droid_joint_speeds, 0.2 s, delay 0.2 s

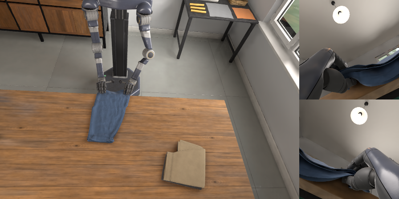R joints -21 15 11 33 -2 76 -1, 568 -81 767, 98 19 -6, 6 1 100, 0, tips 16 38 126, 22 54 126, 3 52 126, -12 48 122, -27 49 110. L joints 22 26 -88 34 -121 -83 164, 568 88 767, 98 -19 -7, -7 2 -100, 0, tips 15 -35 125, 22 -50 126, 1 -51 126, -12 -49 122, -28 -49 109. Torso joints 530. Base. Camera 1535 120 2044, -58 11 -81, 2 99 12

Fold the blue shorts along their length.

[-0.17, -0.49, -0.02, 0.96, 0.19, -0.76, -0.07, 1.00, 0.000, 0.000, 0.000, 0.000, 0.000, 0.000, 0.000, 0.000, 0.000, 0.000, 0.000, 0.000, 0.000, 0.000, 0.000, 1.16, -0.19, -0.57, 0.90, -0.36, 0.67, -0.27, 1.00, 0.000, 0.000, 0.000, 0.000, 0.000, 0.000, 0.000, 0.000, 0.000, 0.000, 0.000, 0.000, 0.000, 0.000, 0.000, 0.001, 0.002, 0.000, 0.00]
